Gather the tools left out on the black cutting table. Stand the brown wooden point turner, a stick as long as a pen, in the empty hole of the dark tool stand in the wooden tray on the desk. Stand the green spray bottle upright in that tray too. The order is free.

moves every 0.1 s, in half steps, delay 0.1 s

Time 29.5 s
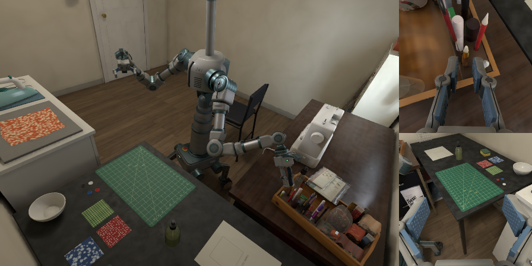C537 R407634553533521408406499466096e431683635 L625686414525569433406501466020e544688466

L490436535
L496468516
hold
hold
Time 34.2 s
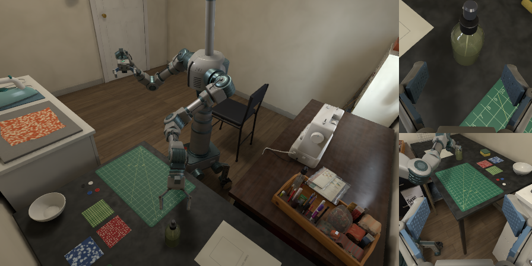C537 R407634553533521408406499466096e431683635 L494696374502564423400500497096e484671495

L503528440e509464441
L503520449e512468448
L504510463e510474460
L503504477e508482473
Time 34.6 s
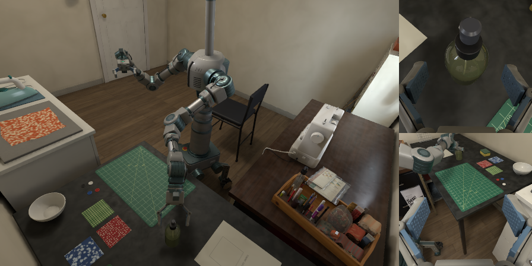C537 R407634553533521408406499466096e431683635 L494703362502564424400500497096e486663483

L501498489e504490484
Le502496492
hold
hold
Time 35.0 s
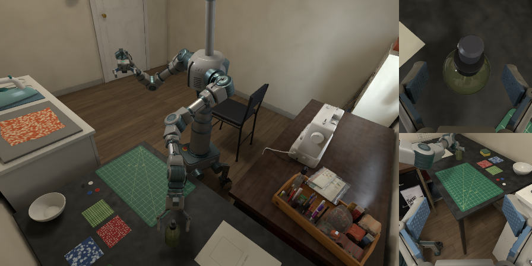C537 R407634553533521408406499466096e431683635 L494703358502564423400500498096e487661479

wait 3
L501496503
hold
L501496503
hold
hold
L501496503500500500460
hold
hold
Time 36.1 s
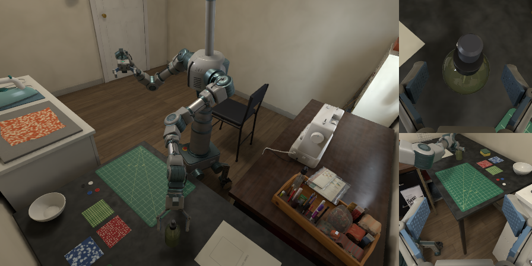C537 R407634553533521408406499466096e431683635 L494704359502564423400500498095e487661480

hold
hold
hold
hold
L502496501499500502493
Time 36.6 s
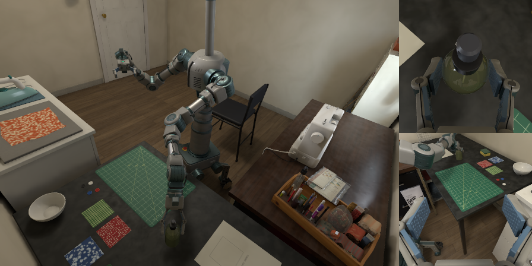C537 R407634553533521408406499466096e431683635 L494704359502564423400500498062e487661480

L502480501499500502504e493482496
L504448502e480456496
L502424501e477448497
L503422504
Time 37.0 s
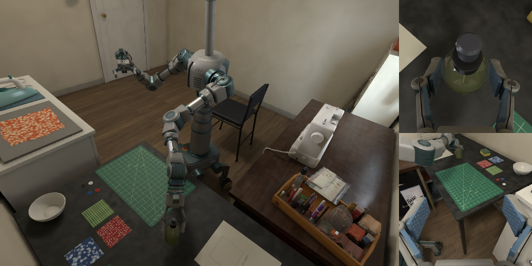C537 R407634553533521408406499466096e431683635 L494697358501564423400499498062e485657480

L500442504
L501470503
L501490503
hold
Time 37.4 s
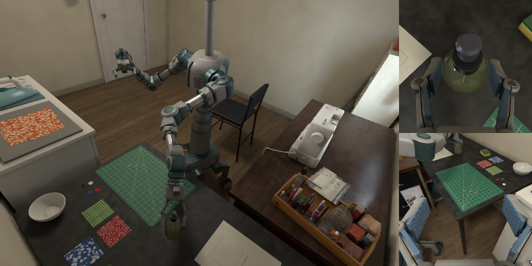C537 R407634553533521408406499466096e431683635 L494689358502564423400499498062e482650479

hold
L523484499500502500500
L546474495500504500500
L568462491500504500500
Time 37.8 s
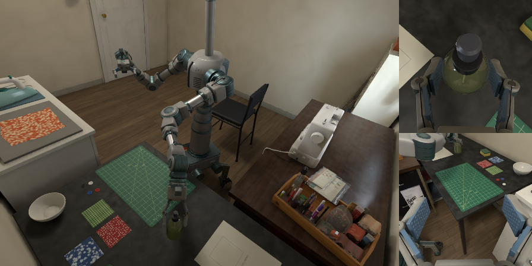C537 R407634553533521408406499466096e431683635 L497687358501564423400500499062e482650479

L583456490500506500500
L596452490500508500500
L604450493498508499500
L606450498498508499500
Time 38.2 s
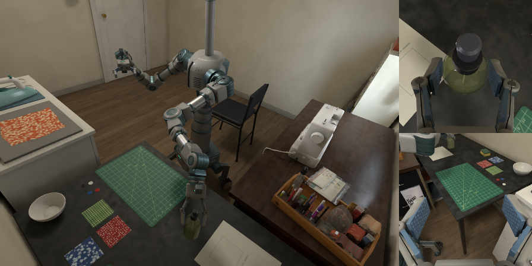C537 R407634553533521408406499466096e431683635 L515679355497564424400500504062e486648472

L606452502500508500500
L606452505500508500500
L606452510500506500500
L606454514500506500500e551490457
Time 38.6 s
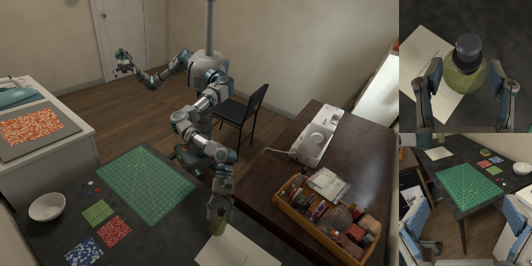C537 R407634553533521408406499466096e431683635 L537670355492564424400500510062e494645462

L606456519498508499500
L607458521498508499500
L605458525500508500500
L604460527500508500500
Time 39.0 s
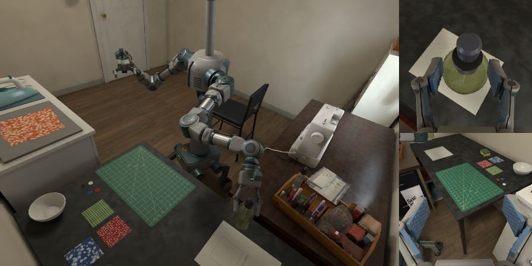C537 R407634553533521408406499466096e431683635 L560661359488564424401500515062e506642453

L605460529500508500500
L605462532500508500500
L605464536498508499500
L604466538498508499500e585486473
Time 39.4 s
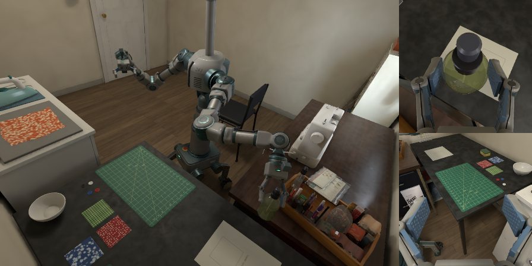C537 R407634553533521408406499466096e431683635 L582654364483564425402500522062e522637444

L603468540500508500500e592486477
L602470542500508500500e595488483
L602472543498508499500e594486490
L602474546498508499500
